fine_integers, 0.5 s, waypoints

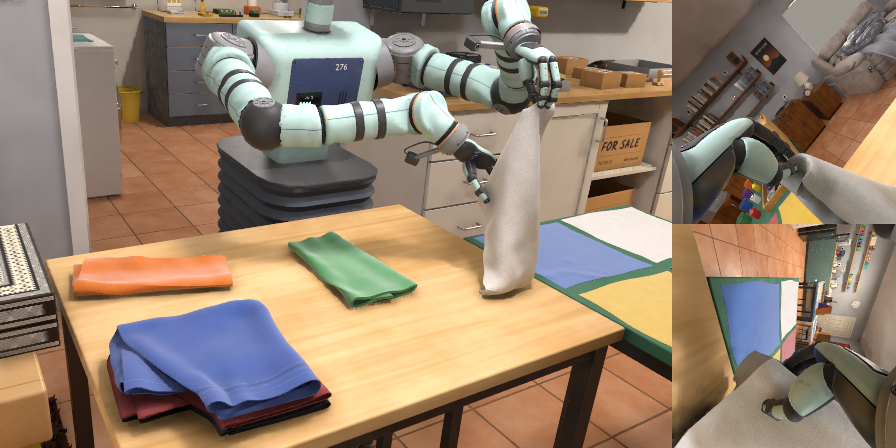R 611 87 939, 71 0 -70, -2 100 -2, 36, tips 13 15 104, 18 64 105, 4 64 105. L 661 105 1120, 37 -7 -93, -91 17 -37, 1, tips 13 -34 103, 18 -47 105, 4 -48 105. Base. Camera 1405 -752 1311, -79 49 -37, 51 86 6
61118,8668,93946,-336,23506,-139,3606,1278,1528,10446,1771,6401,10535,371,6388,10535,66080,10461,112041,-18272,22103,-4270,119,1284,-3368,10317,1793,-4726,10475,385,-4766,10482,0,0,0

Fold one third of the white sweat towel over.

61089,8657,93950,-337,23507,-139,2463,1369,2461,10336,1772,5807,10435,371,6111,10436,66080,10464,112051,-18266,22098,-4273,0,1407,-4517,9888,1706,-3725,10067,397,-4271,10255,-1,2,0
